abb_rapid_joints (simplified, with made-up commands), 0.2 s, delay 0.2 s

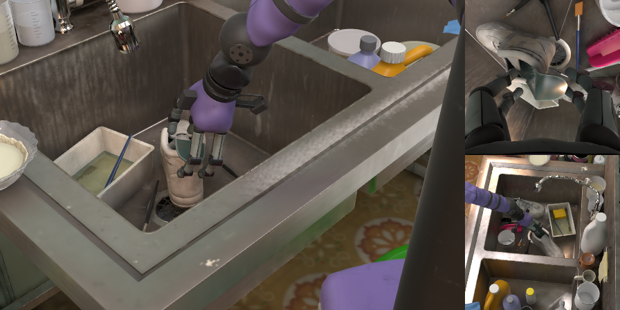R joints -4 63 37 96 -65 17 -119, 560 345 134, 19 37 -91, -93 -23 -29, 75, tips 19 -47 147, 18 45 147, -18 45 147, -18 -43 147. Torso joints 442. Camera -308 277 796, 79 -1 -61, 0 -100 0
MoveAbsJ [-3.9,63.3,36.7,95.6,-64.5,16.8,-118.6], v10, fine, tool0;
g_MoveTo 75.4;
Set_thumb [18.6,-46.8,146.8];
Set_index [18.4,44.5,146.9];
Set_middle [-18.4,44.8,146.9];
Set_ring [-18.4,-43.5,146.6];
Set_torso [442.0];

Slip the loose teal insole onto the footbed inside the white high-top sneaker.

MoveAbsJ [-23.6,55.2,13.2,99.3,-68.7,7.4,-90.0], v500, fine, tool0;
g_MoveTo 54.5;
Set_thumb [18.6,-34.7,146.8];
Set_index [18.4,33.5,146.9];
Set_middle [-18.4,33.3,146.9];
Set_ring [-18.4,-32.5,146.7];
